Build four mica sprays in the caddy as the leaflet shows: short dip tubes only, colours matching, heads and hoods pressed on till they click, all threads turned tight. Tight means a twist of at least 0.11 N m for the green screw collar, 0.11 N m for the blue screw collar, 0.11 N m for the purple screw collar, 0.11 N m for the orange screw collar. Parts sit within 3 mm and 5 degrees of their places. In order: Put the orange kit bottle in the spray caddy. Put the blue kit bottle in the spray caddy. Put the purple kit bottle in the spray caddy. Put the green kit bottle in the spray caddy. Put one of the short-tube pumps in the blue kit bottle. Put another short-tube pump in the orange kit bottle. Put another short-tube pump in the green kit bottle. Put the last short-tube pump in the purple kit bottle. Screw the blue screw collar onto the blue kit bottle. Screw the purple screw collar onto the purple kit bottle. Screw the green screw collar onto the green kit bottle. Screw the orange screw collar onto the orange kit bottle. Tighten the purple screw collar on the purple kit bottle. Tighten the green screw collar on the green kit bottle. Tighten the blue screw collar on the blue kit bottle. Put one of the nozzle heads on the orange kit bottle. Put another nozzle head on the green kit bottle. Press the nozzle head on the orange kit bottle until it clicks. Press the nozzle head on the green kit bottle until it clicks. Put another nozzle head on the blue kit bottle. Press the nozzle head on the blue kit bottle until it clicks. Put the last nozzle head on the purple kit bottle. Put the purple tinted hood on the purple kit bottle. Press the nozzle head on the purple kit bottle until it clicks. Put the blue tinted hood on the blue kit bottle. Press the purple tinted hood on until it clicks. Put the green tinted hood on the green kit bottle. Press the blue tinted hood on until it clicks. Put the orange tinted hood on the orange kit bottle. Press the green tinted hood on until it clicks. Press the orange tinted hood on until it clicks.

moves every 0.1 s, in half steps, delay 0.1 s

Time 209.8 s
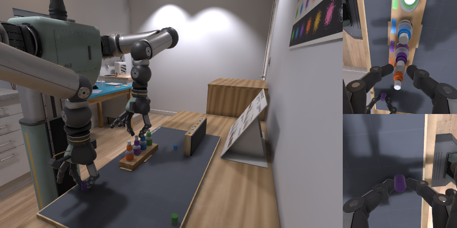C517 R433602383496600501407496537013t500484645i523580644m500515647r477579644e398493331 L468578432491599495592507462017t500519645i523402633m500484647r477397629e496483503

L498492498516502503500t500494500m500506500e484474459
L498500502512502501500t500494500m500506500e486478469
L500500502506500500500t500494500m500506500
L500500504t500494500m500506500e496490492
L498502504t500498499m500502499e498494496
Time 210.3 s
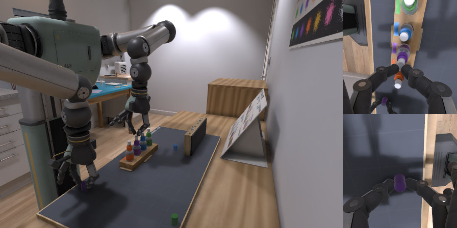C517 R433602383496600501407496537013t500484645i523578645m500515647r477578645e398493331 L468576431489599505592512463001t500510645i523402633m500492647r477397629e493477495

L498502502t500492497i500497497m500512495r500502502
L498504502t500483491i500499500m500524486r500506505
L498506502t500481490i500504503m500527484r500506505
L498508502t500488494i500509507m500517491r500506505
L500508504t500489495i500506505r500506505
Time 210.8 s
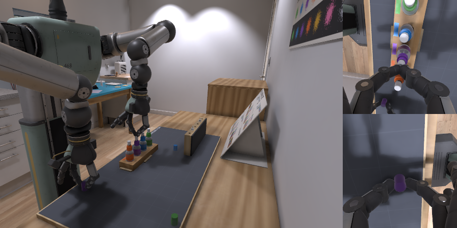C517 R433602383496600501407496537013t500484645i523578645m500515647r477578645e398493331 L468578432489599505592512463000t500507644i523404635m500495646r477402633e493477494

L500512504t500480489i500507504m500529481r500506505
L498518504t500476485i500503502m500535475r500507505
L498524506t500476486r500506504
L498526506m500535476r500503502
L498528506r500503502
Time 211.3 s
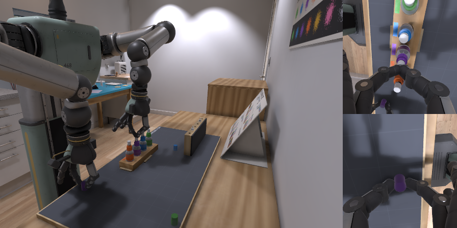C517 R433602383496600501407496537013t500484645i523578645m500515647r477578645e398493331 L468579432490599504592511463000t500506644i523414642m500495645r477411640e493478494

L498522506r500503502
L498508506
L498502506
L498496504
L498494504
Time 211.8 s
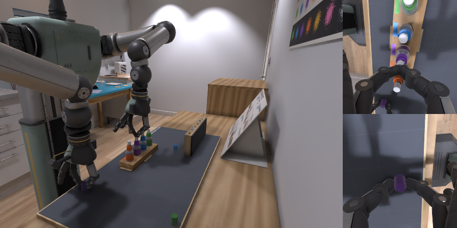C517 R433602383496600501407495537013t500484645i523578645m500515647r477578645e398493332 L468578432490599505592511463000t500506644i523414642m500495645r477414642e493478494

hold
hold
hold
R498486502 L498498502t500478487i500497498m500535476
R500470504 Lt500486492i500496497m500524485r500496497
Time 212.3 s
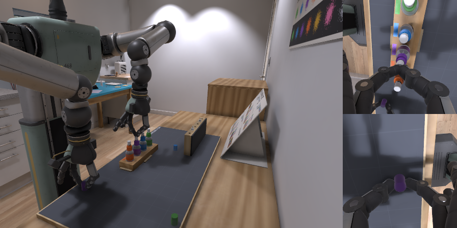C517 R433601383496600501407496537013t500484645i523578645m500515647r477578645e397493331 L468578432489599505592512463000t500506644i523414642m500495646r477414642e493477494

R507454512 L498496502t500503498i500489492m500502496r500492494
R513442521 Lt500516501m500485501r500485489
R522438537 L498496504t500517501i500484487m500483502r500486489
R533442548 L500492504i500489491
R542450560500500500500 L502476504500498500500i500492493m500492501
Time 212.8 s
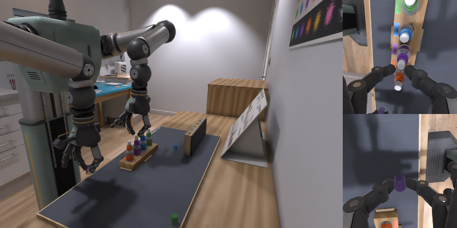C517 R437588389496600501407496537013t500484645i523578645m500515647r477578645e400487333 L468577432489599505592512463018t500519644i523403634m500483646r477400631e493477494

R546456563e569468542 L511462509500490500500t500503500i500496496m500497500r500497497
R548460571e573464550 L538464526500460496500m500500499r500497497e502464538
R550462575e574452560 L569478544502430494500i500497497e507470560
R550464575e568454564 L587504555502412494500e518502571
R552464575e560468563 L596530561502404494500i500496496r500497498e522532573
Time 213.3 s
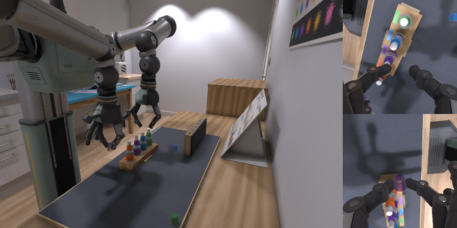C517 R451577407496600501407496538013t500484645i523578645m500515647r477578645e419476345 L479570438491600502600509500027t500523645i523400632m500479646r477401632e493471503

R552466573e556482561 L596546561502402494500e520544571
R550472571e552488561 L591554557500406494500i500496497r500497497e516548563
R548482567e548494561 L581564551498416496500e513552551
R539496558e541502556 L565572542498430498500i500497497
R526510539 L540564526500456498500i500499499
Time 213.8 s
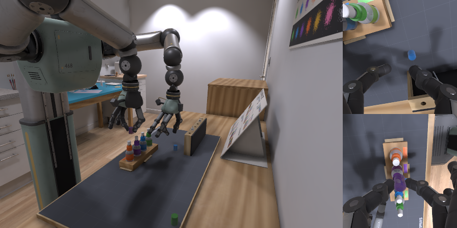C517 R465570426496600501408496538013t500484645i523578645m500515647r477578645e435470363 L504586453496600496565505576027t500523645i523397629m500479646r477398629e498482521

R511520517 L517548511500482498500
R500514502 L502522500
R496504498 L496506498500500498500
hold
hold
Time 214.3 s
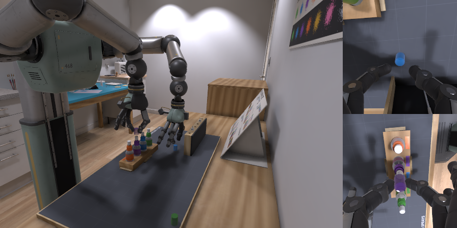C517 R468573430496600501407496538013t500484645i523578645m500515647r477578645e439472369 L508595456498600496553505584027t500523645i523397629m500479646r477397629e499490524

hold
hold
L498498498
L498496496
hold
hold
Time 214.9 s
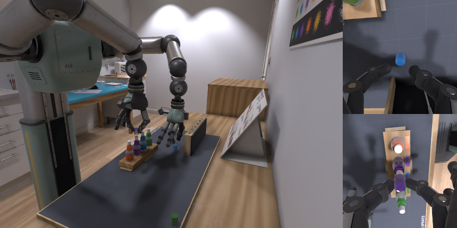C517 R468573430496600501407496538013t500484645i523578645m500515647r477578645e439472369 L508594455498600496553505584027t500523645i523397629m500479646r477397629e499489523

hold
R498508500502500502500 L496514502500498500500
R498518500 L496530502
R498526498 L496538502
R498530500 L498534500
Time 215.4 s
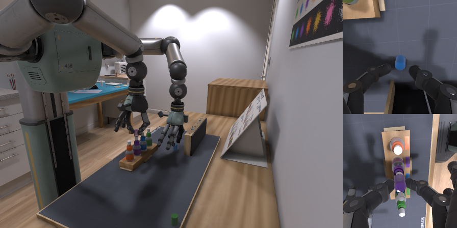C517 R468577430495600502408495538013t500484645i523578645m500515647r477578645e439475368 L508600455498600496553505585027t500523645i523397629m500479646r477397629e499493523

R498528500 L496520500
R498520500
R496510500
hold
hold
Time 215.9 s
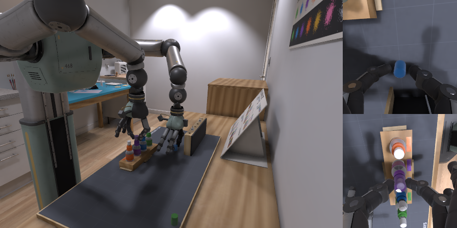C517 R468582430495600502407495538013t500484645i523578645m500515646r477578645e440478369 L507602456498600496553505585027t500523645i523397629m500479646r477397629e499495522

hold
R498498500t500506498m500490497 L500500500t500499500
R498496500t500502499m500497499 Lt500496500m500504500
R498496500t500499500m500501500
R498494500 L498500500t500496500
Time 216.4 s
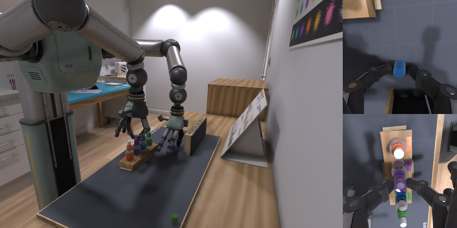C517 R468581430495600502408495538014t500483645i523578645m500516647r477578645e440478369 L508603456498600496553505585024t500522645i523397629m500481646r477397629e499495522

R498492500t500499500 Lt500496500m500504500
R498490498t500499500m500500499 Lt500496500
Rt500497500i500503499m500503500r500503499 Lt500496500m500504500
R496496500t500495500m500505500 Lt500499500m500501500
Rt500496500i500504498m500504500r500504498 Lt500497499i500503502m500506498r500502502
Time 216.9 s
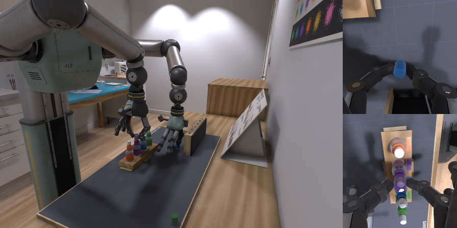C517 R468580430495600502408495538021t500480645i523580645m500519647r477580644e440477368 L508603455498600496553505585016t500517645i523397629m500484647r477397629e499495522

Ri500511494m500502500r500512493 Lt500494498i500506505m500510496r500506505
Ri500515490r500516490 Lt500492497i500506505m500512495
R500488500500500502500t500504500i500519486m500496500r500520487 Li500506505r500506505
R500470502502500506500t500505500m500495500 Lt500492497i500506505m500512496r500506505
R500468502504500508500m500495500 Lt500492497i500507505r500507505
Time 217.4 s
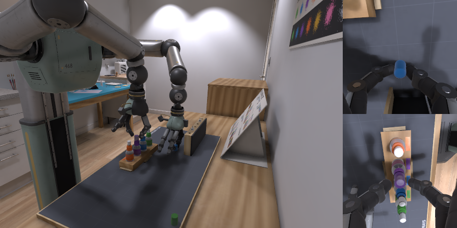C517 R468578430494600502408494538022t500479645i523595636m500519647r477599633e440477369 L508603455498600496553505585014t500517645i523404634m500486646r477404634e499495522

R498484500504500508500t500505500m500495500 Li500507504r500507505
R498498500502500506500t500505500m500495500 Li500507504r500507504
R498502500t500505500m500495500 Li500507504r500507504
R498502500t500505500m500495500 Li500507504r500506504
R498502500t500505500m500495500 Li500507504r500507504
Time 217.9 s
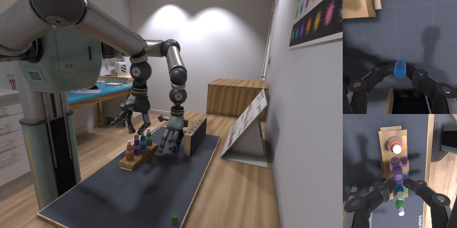C517 R468575430489599505408488537008t500486645i523599632m500512647r477602630e440475368 L508603455498600496553505585014t500517645i523414641m500486646r477414641e499495522

Rt500505500m500495500 Li500507504r500505502
R498502500t500505500m500495500 Lr500502501
R498502500t500505500m500495500 Lr500502500
R498504500t500506498i500502498m500491496r500499500 Lr500503501
R496508500t500515493i500499500m500477488r500497503
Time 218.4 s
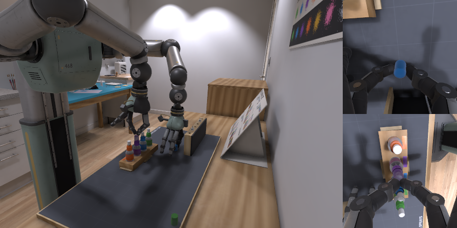C517 R468576431489599505408488537000t500492645i523599632m500506647r477602630e440476368 L508603456498600496553505585014t500517645i523422645m500486646r477421644e499495522

R496512500t500510495i500493506m500484492r500491507
R496514498t500503499i500492506m500494498r500491507
R496520498t500505498i500498502m500491496r500496503
R496522498t500505498i500502498r500499501
R494522498i500504496m500490496r500502499
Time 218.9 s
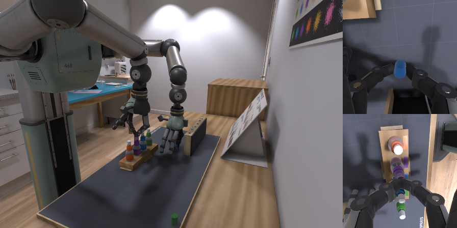C517 R468577431490599505408489537000t500494644i523593637m500506646r477593637e440477368 L508603456498600496553505585014t500517645i523422645m500486646r477422645e499495522

R494518498i500505496m500490497r500503498
R494510500r500504497
R494504500e502496506
R494500500500500502500i500505496e502496506
R496498500t500505498m500489495
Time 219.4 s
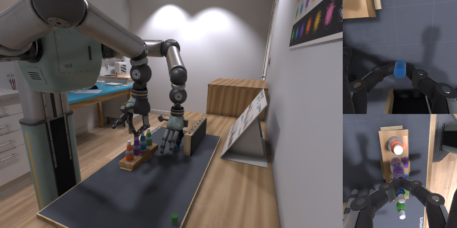C517 R468577430489599505408488537000t500493644i523595636m500506647r477597634e440476369 L508603455498600496553505585014t500517645i523422645m500486646r477422645e499495522

Rt500507498i500502498m500488495
Rt500508497m500486494
Rm500485493r500499500
Rt500509496i500502499m500484492r500499501
Rt500507496m500487493 L498494500
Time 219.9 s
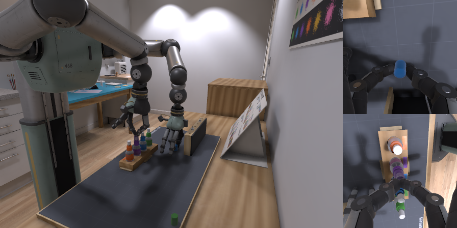C517 R468577431489599505408488537000t500493645i523594637m500506647r477597634e440476369 L508603456498600496553505585014t500517645i523422645m500486646r477422645e499495522

R496498500t500498499i500506495m500498497r500503498 L498486500
R496496500t500487500i500506495m500511499r500504496 L498476498
R498496500t500485500i500506494m500516500r500504496 L498466500
R498496500t500487501i500504496m500514501r500504496 L498458500
R498494500r500502498 L496452500
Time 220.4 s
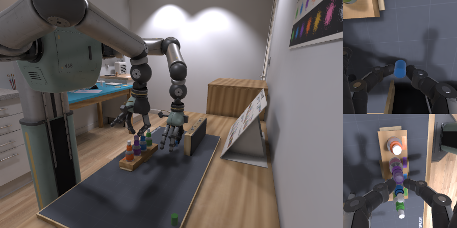C517 R468577431489599505408488537019t500481645i523601630m500518646r477598633e440476369 L508596455498600496553505585014t500517645i523422645m500486646r477422645e499491524

R498486498r500505496 L494448498500504500500e498468502
R500470496t500498500 L490450499500508500500e496464498
R507462478500508498500 L484450495502516500500e496466492
R521464449498518498500e477474475 L473450492502526500500
R534480424498524498500r500502498e475466477 L465454486500538500500
